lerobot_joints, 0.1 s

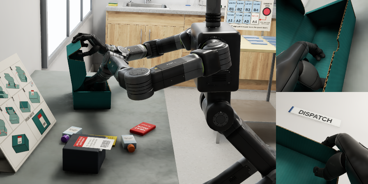R joints 63 45 -70 110 -53 -37 121, 594 -79 1076, 83 49 -26, 27 4 96, 44, tips 15 19 124, 24 79 126, 6 77 126, -9 39 67, -21 39 59. L joints 79 29 -83 102 54 -63 40, 501 5 867, 0 0 -100, -79 61 0, 53, tips 15 -13 124, 24 -81 125, 7 -81 125, -10 -40 66, -21 -39 60. Torso joints 252. Base. Camera 332 1827 1490, -1 -95 -30, -100 -1 4
{"right_j1.pos": 63.4, "right_j2.pos": 45.4, "right_j3.pos": -70.4, "right_j4.pos": 109.7, "right_j5.pos": -53.0, "right_j6.pos": -36.9, "right_j7.pos": 120.6, "right_grip.pos": 46, "right_thumb_x.pos": 14.9, "right_thumb_y.pos": 19.1, "right_thumb_z.pos": 124.4, "right_index_x.pos": 23.9, "right_index_y.pos": 79.1, "right_index_z.pos": 125.9, "right_middle_x.pos": 6.1, "right_middle_y.pos": 77.4, "right_middle_z.pos": 126.2, "right_ring_x.pos": -9.3, "right_ring_y.pos": 38.7, "right_ring_z.pos": 67.1, "right_little_x.pos": -20.9, "right_little_y.pos": 39.5, "right_little_z.pos": 59.1, "left_j1.pos": 79.1, "left_j2.pos": 28.8, "left_j3.pos": -83.1, "left_j4.pos": 102.5, "left_j5.pos": 54.0, "left_j6.pos": -62.5, "left_j7.pos": 40.0, "left_grip.pos": 55, "left_thumb_x.pos": 15.2, "left_thumb_y.pos": -12.6, "left_thumb_z.pos": 124.3, "left_index_x.pos": 24.3, "left_index_y.pos": -80.7, "left_index_z.pos": 124.9, "left_middle_x.pos": 6.5, "left_middle_y.pos": -80.7, "left_middle_z.pos": 125.1, "left_ring_x.pos": -9.6, "left_ring_y.pos": -40.1, "left_ring_z.pos": 65.8, "left_little_x.pos": -21.5, "left_little_y.pos": -38.6, "left_little_z.pos": 59.6, "t1.pos": 252.4, "forward.pos": 0.0, "left.pos": 0.0, "turn_left.pos": 0.0}

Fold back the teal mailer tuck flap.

{"right_j1.pos": 71.0, "right_j2.pos": 49.5, "right_j3.pos": -73.3, "right_j4.pos": 116.7, "right_j5.pos": -33.4, "right_j6.pos": -38.3, "right_j7.pos": 109.5, "right_grip.pos": 36, "right_thumb_x.pos": 14.8, "right_thumb_y.pos": 19.4, "right_thumb_z.pos": 123.9, "right_index_x.pos": 22.9, "right_index_y.pos": 66.1, "right_index_z.pos": 123.9, "right_middle_x.pos": 7.1, "right_middle_y.pos": 70.0, "right_middle_z.pos": 124.3, "right_ring_x.pos": -10.4, "right_ring_y.pos": 40.7, "right_ring_z.pos": 70.0, "right_little_x.pos": -21.6, "right_little_y.pos": 39.5, "right_little_z.pos": 58.4, "left_j1.pos": 77.6, "left_j2.pos": 29.0, "left_j3.pos": -84.1, "left_j4.pos": 102.2, "left_j5.pos": 53.0, "left_j6.pos": -61.5, "left_j7.pos": 40.1, "left_grip.pos": 53, "left_thumb_x.pos": 16.0, "left_thumb_y.pos": -14.6, "left_thumb_z.pos": 124.7, "left_index_x.pos": 24.3, "left_index_y.pos": -80.6, "left_index_z.pos": 124.9, "left_middle_x.pos": 6.5, "left_middle_y.pos": -80.7, "left_middle_z.pos": 127.1, "left_ring_x.pos": -9.7, "left_ring_y.pos": -40.1, "left_ring_z.pos": 65.4, "left_little_x.pos": -21.3, "left_little_y.pos": -38.6, "left_little_z.pos": 59.6, "t1.pos": 251.6, "forward.pos": 0.0, "left.pos": 0.0, "turn_left.pos": 0.0}
